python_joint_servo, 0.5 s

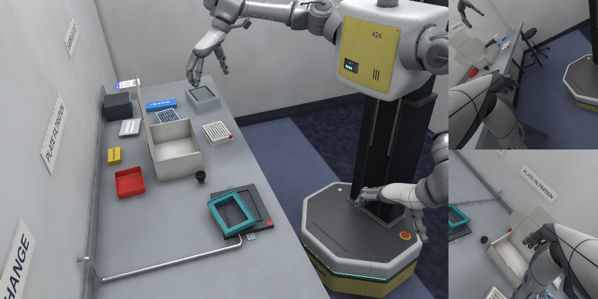R joints 75 70 -46 111 -108 88 -125, 589 -220 285, 0 0 -100, 100 0 0, 104, tips 9 -10 133, 25 112 135, 7 113 135, -11 113 131. L joints 10 88 -15 119 116 -63 -57, 455 408 66, 0 0 -100, -16 99 0, 104, tips 6 31 122, 25 -132 122, 7 -133 122, -11 -133 118. Torso joints 678. Base. Camera 1092 748 769, -39 -72 -58, -85 53 -9
right.servo_j([1.318, 1.230, -0.800, 1.932, -1.881, 1.539, -2.187])
right.gripper.move(0.104)
right.move_thumb(0.009, -0.010, 0.133)
right.move_index(0.025, 0.112, 0.135)
right.move_middle(0.007, 0.113, 0.135)
right.move_ring(-0.011, 0.113, 0.131)
left.servo_j([0.169, 1.529, -0.260, 2.078, 2.018, -1.095, -0.995])
left.gripper.move(0.104)
left.move_thumb(0.006, 0.031, 0.122)
left.move_index(0.025, -0.132, 0.122)
left.move_middle(0.007, -0.133, 0.122)
left.move_ring(-0.011, -0.133, 0.118)
torso.move(0.678)
base.move(0.000, 0.000, 0.000)

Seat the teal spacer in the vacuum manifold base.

left.servo_j([0.442, 1.377, -0.448, 2.159, 1.639, -1.012, -0.349])
left.move_thumb(0.008, 0.018, 0.129)
left.move_index(0.025, -0.115, 0.133)
left.move_middle(0.007, -0.116, 0.133)
left.move_ring(-0.011, -0.116, 0.129)
